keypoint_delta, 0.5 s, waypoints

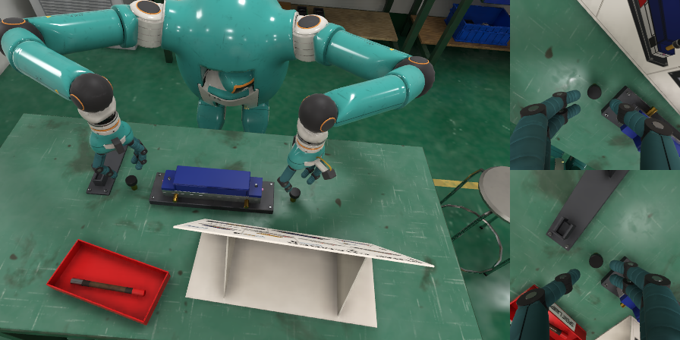R -282 663 476, 0 100 -1, 78 1 63, 42, tips 0 -30 145, 12 29 147, -12 29 147. L 145 665 452, 1 100 1, -84 1 -54, 42, tips 0 30 146, 12 -29 147, -12 -29 147. Base. Camera 757, 5 81 59, 100 -6 0

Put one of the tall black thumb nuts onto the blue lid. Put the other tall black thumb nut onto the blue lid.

R500526501503501503496501498t500502499i500497499m500498500 L499525501505500503495500497t500496499i500504499m500505499 B500500500
